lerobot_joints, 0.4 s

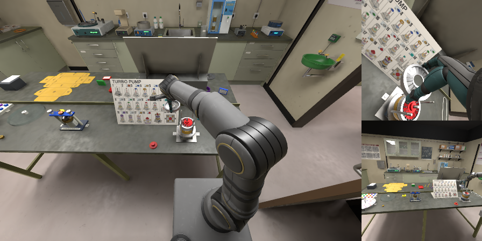R joints -37 8 -6 98 -26 43 45, 493 208 252, 2 0 -100, 100 0 2, 81, tips 12 -7 104, 18 86 105, 3 86 106. Torso joints 570. Base. Head 0 50. Camera 16 158 688, 64 0 -77, 0 -100 0
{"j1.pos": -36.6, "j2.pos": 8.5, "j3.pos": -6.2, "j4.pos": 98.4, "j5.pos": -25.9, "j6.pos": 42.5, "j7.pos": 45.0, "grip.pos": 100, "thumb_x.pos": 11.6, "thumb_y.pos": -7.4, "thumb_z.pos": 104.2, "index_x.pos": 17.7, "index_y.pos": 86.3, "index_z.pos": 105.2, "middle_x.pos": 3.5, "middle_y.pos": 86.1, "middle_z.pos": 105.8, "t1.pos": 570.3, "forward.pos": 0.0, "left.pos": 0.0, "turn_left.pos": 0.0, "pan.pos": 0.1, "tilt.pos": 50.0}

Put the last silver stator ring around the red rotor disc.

{"j1.pos": -36.6, "j2.pos": 8.5, "j3.pos": -6.2, "j4.pos": 98.2, "j5.pos": -25.9, "j6.pos": 42.6, "j7.pos": 45.0, "grip.pos": 82, "thumb_x.pos": 12.4, "thumb_y.pos": 13.9, "thumb_z.pos": 107.2, "index_x.pos": 16.4, "index_y.pos": 72.3, "index_z.pos": 108.2, "middle_x.pos": 3.4, "middle_y.pos": 79.2, "middle_z.pos": 105.5, "t1.pos": 570.4, "forward.pos": -8.1, "left.pos": -57.9, "turn_left.pos": 0.2, "pan.pos": 0.1, "tilt.pos": 50.0}
